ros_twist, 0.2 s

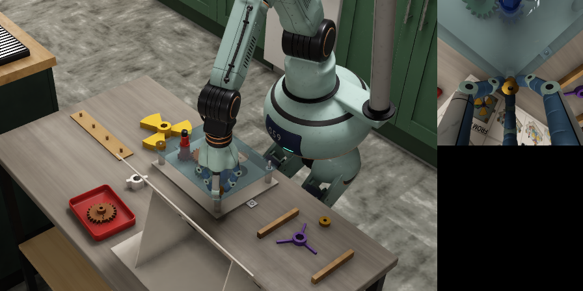R 425 171 71, -1 0 -100, -23 97 0, 21, tips 0 -18 146, 17 9 146, -16 10 146. Base. Camera 1171 1030 1115, -51 -59 -63, -77 64 2

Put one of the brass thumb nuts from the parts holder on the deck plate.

twist: {linear: {x: -0.003, y: 0.002, z: -0.004}, angular: {x: -0.03, y: 0.02, z: -2.18}}
gripper: {position: 0.007}
thumb: {thumb_x: 0.000, thumb_y: 0.000, thumb_z: 0.000}
index: {index_x: 0.000, index_y: 0.000, index_z: 0.000}
middle: {middle_x: 0.000, middle_y: 0.000, middle_z: 0.000}
cmd_vel: {linear: {x: 0.000, y: 0.000}, angular: {z: 0.00}}
